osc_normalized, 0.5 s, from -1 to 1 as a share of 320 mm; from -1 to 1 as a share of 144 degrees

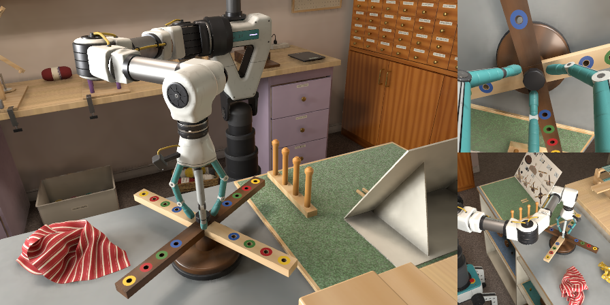R 636 -338 107, -1 0 -100, -98 21 1, 43, tips 0 -28 199, 24 14 199, -24 14 199. Base. Camera 1261 -475 588, -85 28 -46, 34 94 -6

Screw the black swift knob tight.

[0.002, 0.001, 0.000, -0.002, -0.003, -0.038, 0.83, 0.000, 0.021, -0.003, -0.022, -0.014, -0.003, 0.024, -0.012, -0.003, 0.000, 0.000, 0.000]
